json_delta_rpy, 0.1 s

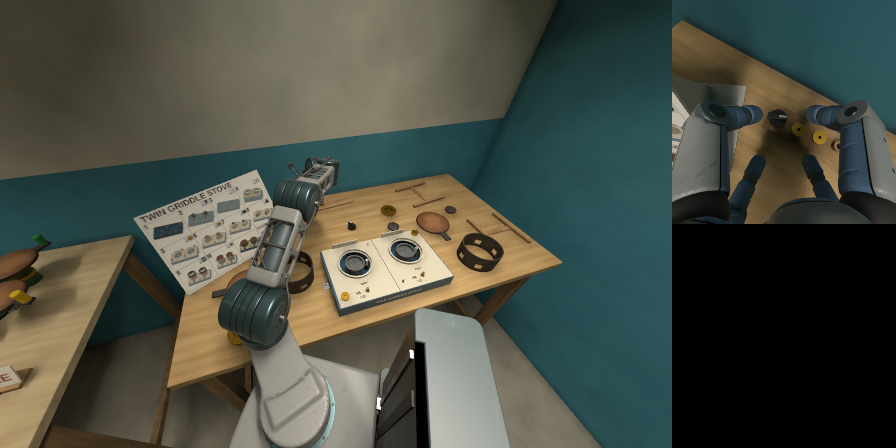R 320 -688 117, 52 -29 -80, -84 -35 -41, 78, tips 0 -49 157, 49 0 157, 0 48 157, -49 0 157. Base. Head -77 42. Camera -42 81 724, 17 -72 -67, -97 -22 0

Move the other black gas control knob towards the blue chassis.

{"arm": {"position": {"x": 18.9, "y": -6.5, "z": -7.4}, "rotation": {"roll": -0.1, "pitch": -0.7, "yaw": -0.4}}}
